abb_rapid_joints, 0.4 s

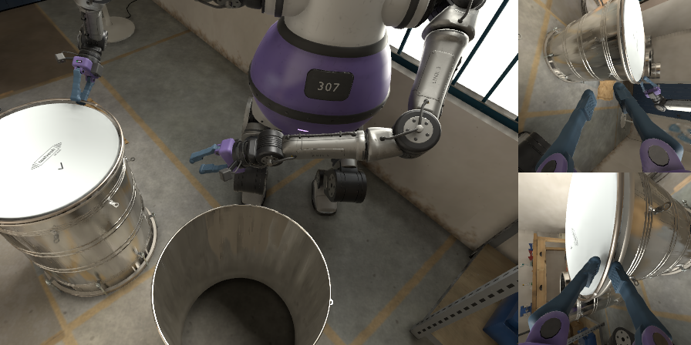R joints -38 88 -80 66 93 87 114, 75 -742 577, 86 -8 -50, -49 4 -87, 16. L joints 58 -11 -102 74 70 -17 80, 310 -312 604, -8 -86 -50, -4 -50 87, 30. Torso joints 26. Camera 863 -157 1305, -61 0 -79, -7 100 6
T_ROB_R: MoveAbsJ [-38.4,87.8,-79.9,66.4,93.5,87.0,113.9], vmax, fine, tool0;
T_ROB_R: g_MoveTo 15.6;
T_ROB_L: MoveAbsJ [57.7,-10.7,-102.2,74.3,69.7,-17.3,79.6], vmax, fine, tool0;
T_ROB_L: g_MoveTo 30.0;
Set_torso [26.3];

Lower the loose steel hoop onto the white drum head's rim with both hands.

T_ROB_R: MoveAbsJ [-39.6,85.5,-80.7,64.0,93.6,88.9,114.2], vmax, fine, tool0;
T_ROB_R: g_MoveTo 44.5;
T_ROB_L: MoveAbsJ [57.7,-10.7,-102.2,74.3,69.7,-17.3,79.5], vmax, fine, tool0;
T_ROB_L: g_MoveTo 68.1;
